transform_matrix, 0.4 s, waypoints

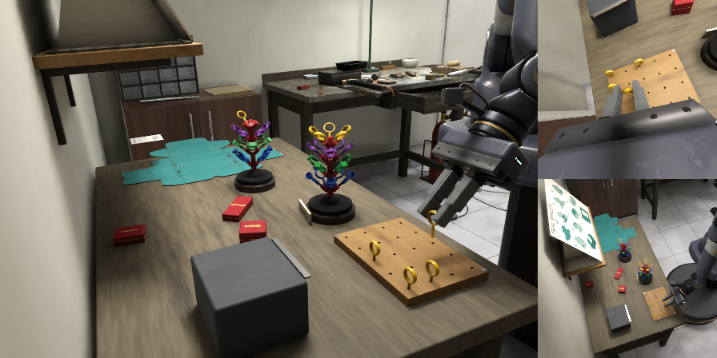R 491 197 889, 69 -6 -72, -14 -99 -4, 21. Base. Camera 917 552 1151, -41 -84 -36, -89 46 -6
matrix: 0.710 -0.138 0.690 0.491 -0.130 -0.990 -0.064 0.197 0.692 -0.044 -0.721 0.889; gripper: 0.021
base: 0.000 0.000 0.000

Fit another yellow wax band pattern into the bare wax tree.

matrix: 0.486 -0.624 0.612 0.503 -0.750 -0.657 -0.074 0.143 0.448 -0.423 -0.787 0.951; gripper: 0.020
